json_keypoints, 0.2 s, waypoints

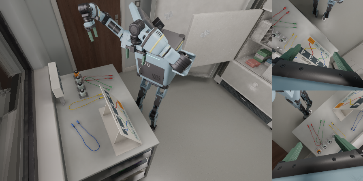R 278 -440 423, 4 30 -95, 84 50 20, 110. L 365 15 458, 0 0 -100, 0 100 0, 110. Base. Camera 1050 454 1031, -59 -36 -73, -56 83 5
{"right": {"points": [272.4, -476.3, 537.6, 222.6, -472.3, 410.6, 332.4, -407.6, 436.2]}, "left": {"points": [364.6, 15.7, 578.1, 364.8, 80.2, 457.8, 365.1, -49.8, 458.4]}, "base": [0.0, 0.0, 0.000]}

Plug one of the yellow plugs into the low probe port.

{"right": {"points": [290.2, -517.8, 480.9, 229.5, -466.3, 370.1, 359.3, -463.2, 376.6]}, "left": {"points": [365.3, 15.4, 577.6, 365.2, 80.1, 457.4, 365.4, -49.9, 457.7]}, "base": [-0.2, -0.3, 0.000]}
